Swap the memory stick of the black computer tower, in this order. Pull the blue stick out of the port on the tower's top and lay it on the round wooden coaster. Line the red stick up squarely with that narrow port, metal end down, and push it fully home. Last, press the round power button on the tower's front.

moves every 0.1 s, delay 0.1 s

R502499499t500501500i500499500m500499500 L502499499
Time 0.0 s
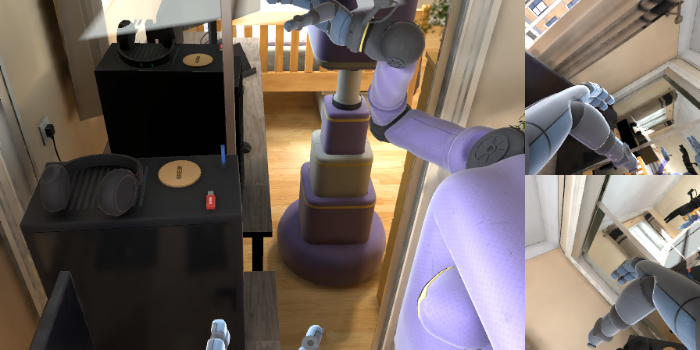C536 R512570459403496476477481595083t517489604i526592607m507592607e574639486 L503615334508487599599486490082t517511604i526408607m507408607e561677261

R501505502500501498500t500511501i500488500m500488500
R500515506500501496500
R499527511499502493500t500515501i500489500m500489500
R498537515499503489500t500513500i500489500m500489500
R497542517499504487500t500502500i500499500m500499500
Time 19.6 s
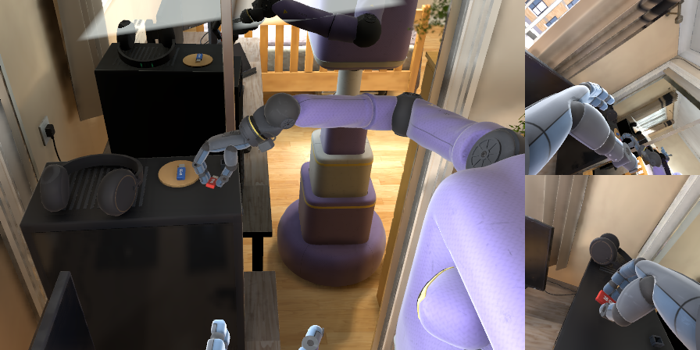C536 R479659464466590473408475530015t517523606i526553606m507553606e586636490 L503615334508487599599486490082t517511604i526408607m507408607e561677261

R506498514489512511500
R506498514489512511500e519487506
R506498512489511510500e516492504
R506498510489510509500e514511500
R506498510489510509500e514532495
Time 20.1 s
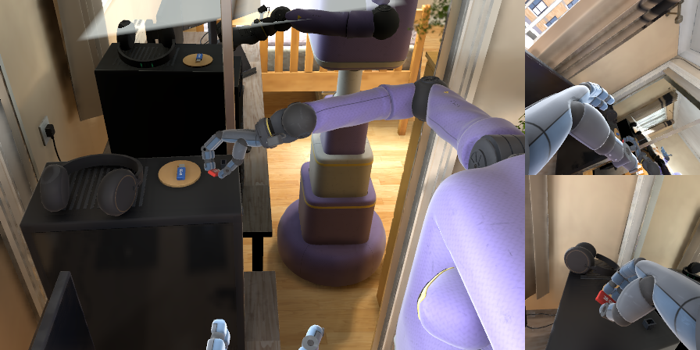C536 R480658470446577465420467550015t517523606i526553606m507553606e595632493 L503615334508487599599486490082t517511604i526408607m507408607e561677261

R507500512489511509500e515544491
R507499513489511510500
R506499512488511510500
R506498511488511511500
R505498510489512511500
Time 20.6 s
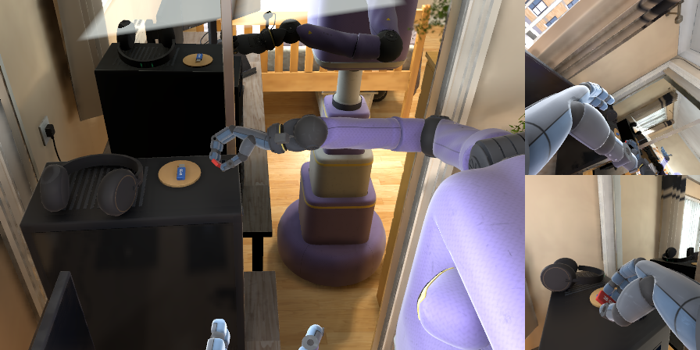C536 R482657477426557463439467572015t517523606i526553606m507553606e602655485 L503615334508487599599486490082t517511604i526408607m507408607e561677261

R505499510489512510500
R505499510488511510500
R505499511488511510500
R505498511488511511500
R505498510489511511500
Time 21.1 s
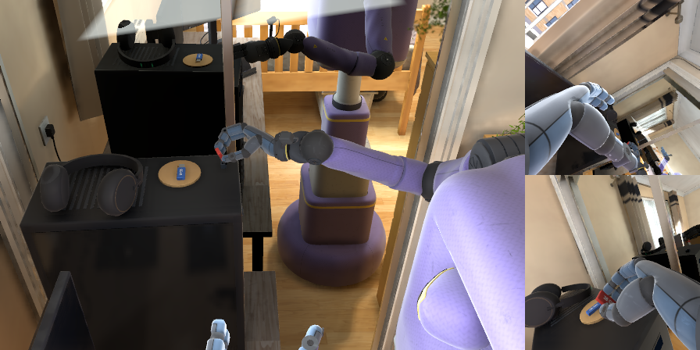C536 R484657484411534471462475589015t517523606i526553606m507553606e602675471 L503615334508487599599486490082t517511604i526408607m507408607e561677261

R504499510488512510500
R504499509488512510500
R504498510488511510500
R504499509489511511500
R504502508489511510500
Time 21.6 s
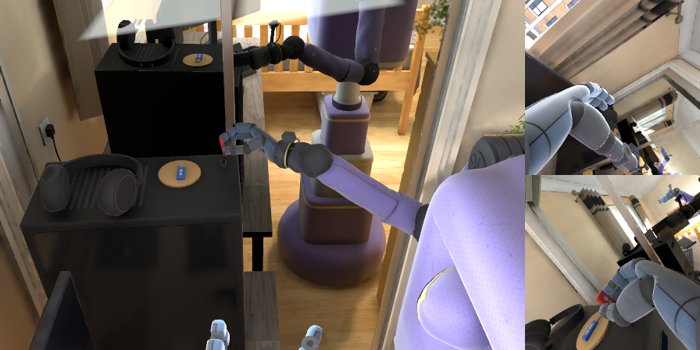C536 R486656490402511486485490598015t517523606i526553606m507553606e595688451 L503615334508487599599486490082t517511604i526408607m507408607e561677261

R503506505491509508500
R502508502493507506500
R501508499496504504500
R501504499498502502500
hold
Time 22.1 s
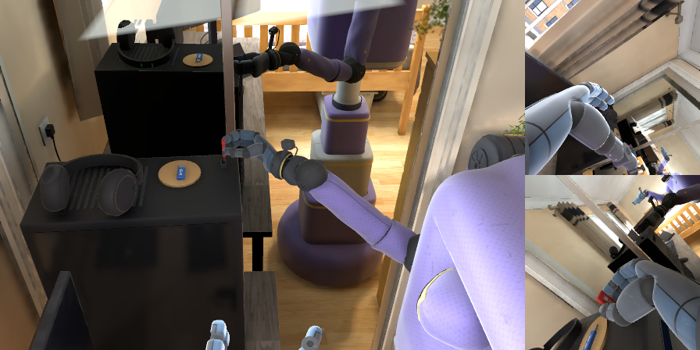C536 R486660492400500497497500600015t517523606i526553606m507553606e589693438 L503615334508487599599486490082t517511604i526408607m507408607e561677261

hold
R500499500500499501500
R499500500500498502500
R500500500500498501500
R501500500
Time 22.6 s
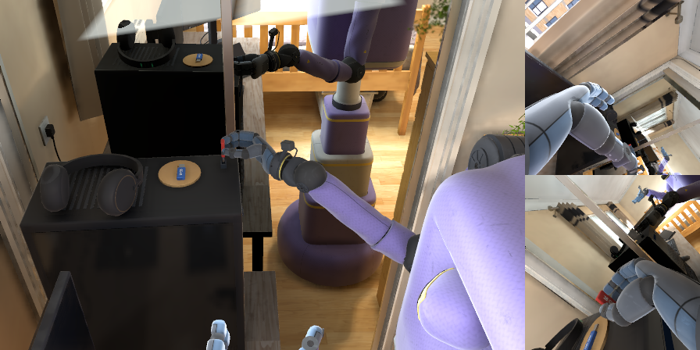C536 R485660493400499495495500600015t517523606i526553606m507553606e589693439 L503615334508487599599486490082t517511604i526408607m507408607e561677261

hold
hold
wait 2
R502499500500499500500
hold
R501500499
